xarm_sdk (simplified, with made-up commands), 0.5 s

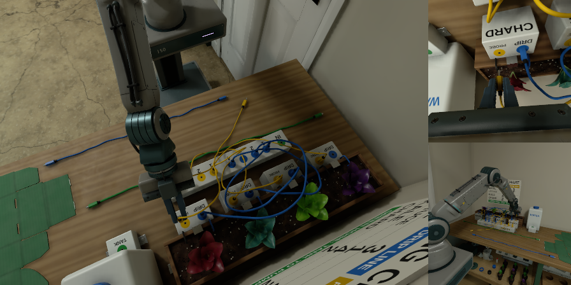R 792 -228 150, 70 -9 -71, 13 99 0, 11. Camera 891 -186 714, -37 18 -91, 43 90 0
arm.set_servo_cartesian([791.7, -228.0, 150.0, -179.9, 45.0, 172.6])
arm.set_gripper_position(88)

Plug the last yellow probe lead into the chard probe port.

arm.set_servo_cartesian([790.5, -228.4, 125.6, -179.6, 45.1, 172.9])
arm.set_gripper_position(2)
